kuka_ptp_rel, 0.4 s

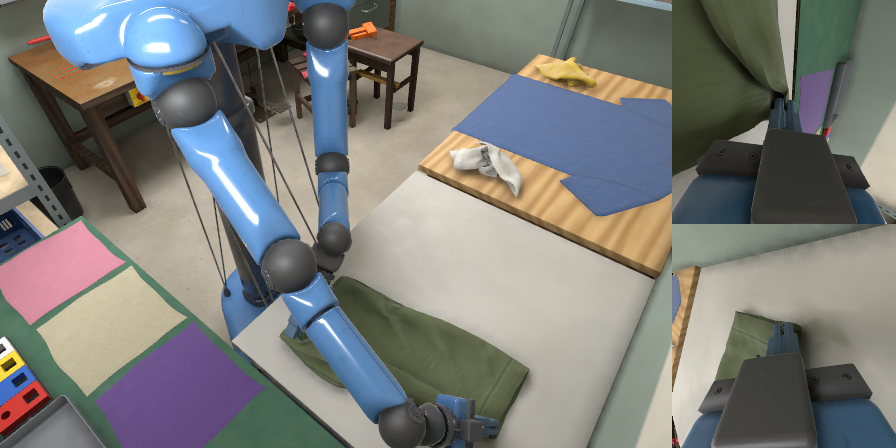R joints 15 53 21 57 -61 -52, 786 -234 188, 52 62 -59, 40 -78 -48, 3. L joints -52 12 93 30 -61 38, 363 -301 194, 7 -80 -59, -20 -60 78, 3. Torso joints 611. Base. Camera 755 -623 1047, -43 54 -72, 80 60 -3

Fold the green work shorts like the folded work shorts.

R: PTP_REL {A1 0.08, A2 1.11, A3 -2.64, A4 0.72, A5 0.76, A6 -1.52}
R: GRIP(0.1)
L: PTP_REL {A1 -0.29, A2 0.17, A3 -1.00, A4 -0.24, A5 0.77, A6 -0.05}
L: GRIP(0.1)
